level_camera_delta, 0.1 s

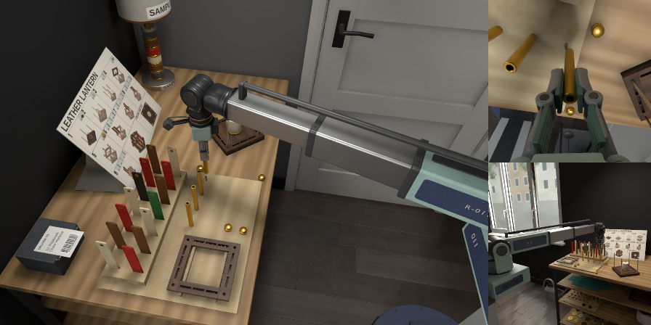R -112 787 757, 0 100 0, -8 0 100, 13. Base. Camera 917, 1 74 68, 100 -1 0

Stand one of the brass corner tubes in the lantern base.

R515455546500500500493
